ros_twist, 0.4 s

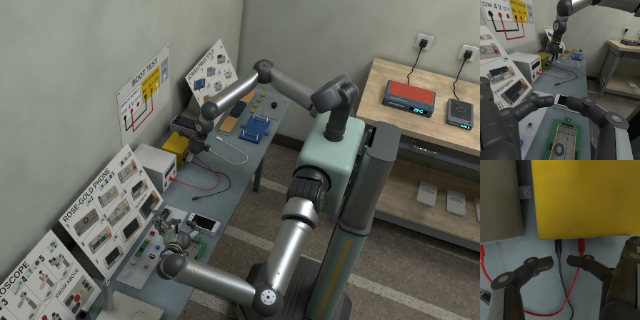R 628 -87 49, 26 -2 -97, 3 -100 3, 18, tips 0 -18 129, 23 101 131, 0 17 131, -23 98 133. L 452 343 190, 23 -95 -21, -97 -23 -2, 16, tips 0 18 129, 23 -102 129, 0 -16 131, -23 -102 129. Base. Camera -1 1288 1473, 21 -70 -68, -93 -36 9

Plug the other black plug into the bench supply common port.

right_twist: {linear: {x: -0.089, y: 0.099, z: 0.047}, angular: {x: 0.00, y: -0.06, z: 0.52}}
right_gripper: {position: 0.017}
right_thumb: {thumb_x: 0.000, thumb_y: 0.000, thumb_z: 0.000}
right_index: {index_x: 0.000, index_y: 0.000, index_z: 0.000}
right_middle: {middle_x: 0.000, middle_y: 0.000, middle_z: 0.000}
right_ring: {ring_x: 0.000, ring_y: 0.000, ring_z: 0.000}
left_twist: {linear: {x: -0.001, y: 0.000, z: 0.000}, angular: {x: 0.00, y: 0.00, z: 0.00}}
left_gripper: {position: 0.016}
left_thumb: {thumb_x: 0.000, thumb_y: 0.000, thumb_z: 0.000}
left_index: {index_x: 0.000, index_y: 0.000, index_z: 0.000}
left_middle: {middle_x: 0.000, middle_y: 0.000, middle_z: 0.000}
left_ring: {ring_x: 0.000, ring_y: 0.000, ring_z: 0.000}
cmd_vel: {linear: {x: 0.000, y: 0.000}, angular: {z: 0.000}}
